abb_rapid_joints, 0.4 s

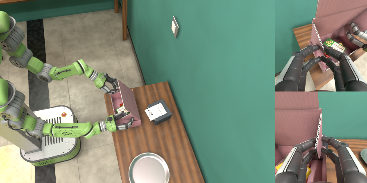R joints 19 -15 23 99 63 -31 44, 636 -287 898, 100 5 1, 5 -100 2, 0, tips 19 -7 146, 18 7 145, -18 5 145, -18 -8 146. L joints -29 -3 37 96 28 -89 114, 589 -89 910, 71 -43 -56, -52 -85 0, 2, tips 18 7 146, 18 -11 146, -18 -5 143, -18 5 147. Torso joints 583. Base. Camera 495 -744 2104, 16 45 -88, 97 -24 5
T_ROB_R: MoveAbsJ [18.8,-15.2,23.0,98.8,63.5,-31.0,44.4], vmax, fine, tool0;
T_ROB_R: g_MoveTo 0.0;
T_ROB_R: Set_thumb [18.5,-6.6,145.6];
T_ROB_R: Set_index [18.4,6.8,145.3];
T_ROB_R: Set_middle [-18.4,4.8,144.7];
T_ROB_R: Set_ring [-18.4,-8.3,146.2];
T_ROB_L: MoveAbsJ [-28.8,-2.7,36.9,96.3,27.9,-88.6,113.8], vmax, fine, tool0;
T_ROB_L: g_MoveTo 1.6;
T_ROB_L: Set_thumb [18.3,6.7,146.2];
T_ROB_L: Set_index [18.4,-10.9,146.4];
T_ROB_L: Set_middle [-18.4,-4.8,143.3];
T_ROB_L: Set_ring [-18.4,5.0,146.5];
Set_torso [582.6];
Set_base [0.0,0.0,0.0];

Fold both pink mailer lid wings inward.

T_ROB_R: MoveAbsJ [18.7,-15.0,22.9,98.7,63.7,-31.0,44.1], vmax, fine, tool0;
T_ROB_R: g_MoveTo 0.5;
T_ROB_R: Set_thumb [18.5,14.3,132.4];
T_ROB_R: Set_index [18.4,-25.8,124.3];
T_ROB_R: Set_middle [-18.4,-22.8,127.6];
T_ROB_R: Set_ring [-18.4,26.2,122.1];
T_ROB_L: MoveAbsJ [-28.5,-2.5,37.1,96.0,29.3,-89.3,113.2], vmax, fine, tool0;
T_ROB_L: g_MoveTo 33.0;
T_ROB_L: Set_thumb [18.3,27.0,146.5];
T_ROB_L: Set_index [18.4,-30.6,146.5];
T_ROB_L: Set_middle [-18.4,-30.6,146.7];
T_ROB_L: Set_ring [-18.4,30.0,146.6];
